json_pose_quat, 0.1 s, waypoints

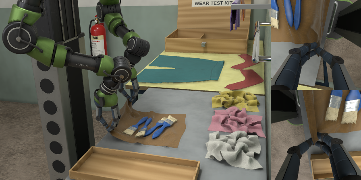R 149 -149 856, 5 0 -100, 100 4 5, 0, tips 0 -6 146, 12 5 148, -12 1 146. L 143 104 878, 11 0 -99, -99 -3 -11, 0, tips 0 5 146, 12 -4 147, -12 -5 148. Base. Camera 628 -1185 1405, -32 89 -34, 95 32 -5
{"right": {"position": [0.149, -0.149, 0.856], "rotation": [0.020, 0.693, 0.720, 0.019], "gripper": 0.000, "thumb": [0.000, -0.006, 0.146], "index": [0.012, 0.005, 0.148], "middle": [-0.012, 0.001, 0.146]}, "left": {"position": [0.143, 0.104, 0.878], "rotation": [0.038, -0.716, 0.696, -0.037], "gripper": 0.000, "thumb": [0.000, 0.005, 0.146], "index": [0.012, -0.004, 0.147], "middle": [-0.012, -0.005, 0.148]}, "base": [0.000, 0.000, 0.000]}

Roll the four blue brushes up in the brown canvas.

{"right": {"position": [0.132, -0.151, 0.844], "rotation": [0.019, 0.693, 0.721, 0.019], "thumb": [0.000, 0.017, 0.133], "index": [0.012, -0.016, 0.137], "middle": [-0.012, -0.015, 0.138]}, "left": {"position": [0.123, 0.102, 0.857], "rotation": [0.045, -0.716, 0.696, -0.043], "thumb": [0.000, -0.018, 0.132], "index": [0.012, 0.014, 0.137], "middle": [-0.012, 0.015, 0.138]}}
